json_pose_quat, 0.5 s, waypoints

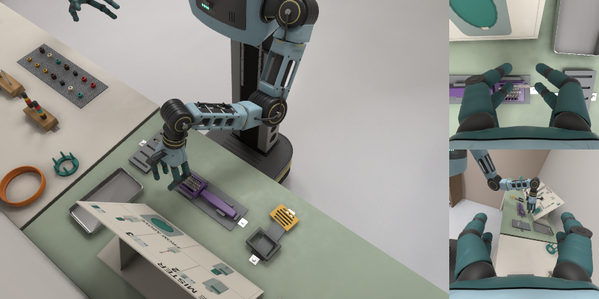R 340 -314 1146, 21 97 -15, 89 -12 43, 112, tips 19 -66 131, 19 66 131, -19 66 131, -19 -66 131. L 567 167 939, 33 -1 -94, -1 -100 0, 35, tips 19 26 131, 19 -26 131, -19 -26 131, -19 26 131. Base. Camera 891 668 1920, -42 -37 -83, -63 78 -3
{"right": {"position": [0.340, -0.314, 1.146], "rotation": [0.285, -0.468, -0.597, -0.586], "gripper": 0.112, "thumb": [0.019, -0.066, 0.131], "index": [0.019, 0.066, 0.131], "middle": [-0.019, 0.066, 0.131], "ring": [-0.019, -0.066, 0.131]}, "left": {"position": [0.567, 0.167, 0.939], "rotation": [0.002, 0.986, -0.003, 0.169], "gripper": 0.035, "thumb": [0.019, 0.026, 0.131], "index": [0.019, -0.026, 0.131], "middle": [-0.019, -0.026, 0.131], "ring": [-0.019, 0.026, 0.131]}, "base": [0.000, 0.000, 0.000]}

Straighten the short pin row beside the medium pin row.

{"right": {"position": [0.340, -0.314, 1.145], "rotation": [0.285, -0.468, -0.598, -0.585]}, "left": {"position": [0.563, 0.203, 0.917], "rotation": [0.003, 0.994, -0.003, 0.111], "thumb": [0.019, 0.025, 0.131], "middle": [-0.019, -0.027, 0.131]}}
